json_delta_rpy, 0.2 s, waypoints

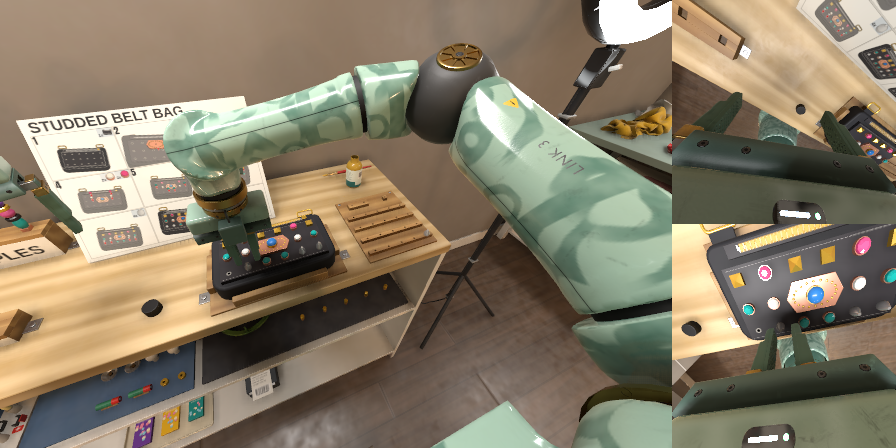R 500 20 934, 0 1 -100, -1 -100 -1, 22. L 563 309 1020, 0 0 -100, 35 -94 0, 110. Base. Camera 184 -30 1281, 67 -27 -70, -37 -93 0

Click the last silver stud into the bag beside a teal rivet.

{"right": {"position": {"x": -3.4, "y": -42.3, "z": 6.4}, "rotation": {"roll": -0.1, "pitch": 0.1, "yaw": 0.0}}, "left": {"position": {"x": -0.3, "y": -0.4, "z": 0.2}}, "base": {"forward": 0.0, "left": 0.1, "turn_left": 0.0}}
